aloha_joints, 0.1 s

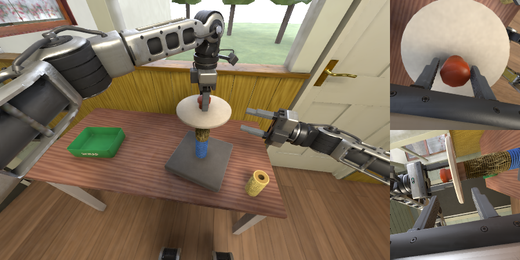R joints 38 67 -56 107 -9 34 -16, 455 -144 327, 36 93 0, 0 0 -100, 60. L joints 98 4 -86 61 -86 98 -25, 518 -2 349, 0 0 -100, -99 -14 0, 56. Torso joints 424. Base. Head 3 44. Camera 122 5 600, 71 4 -70, 6 -100 0
[1.702, 0.078, -1.501, 1.060, -1.495, 1.707, -0.443, 0.51, 0.659, 1.167, -0.973, 1.868, -0.157, 0.591, -0.273, 0.54, 0.424, 0.000, 0.000, 0.000, 0.061, 0.775]

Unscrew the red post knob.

[1.698, 0.078, -1.492, 1.061, -1.504, 1.712, -0.922, 0.51, 0.659, 1.167, -0.973, 1.868, -0.157, 0.591, -0.273, 0.54, 0.424, 0.000, 0.000, -0.001, 0.064, 0.773]
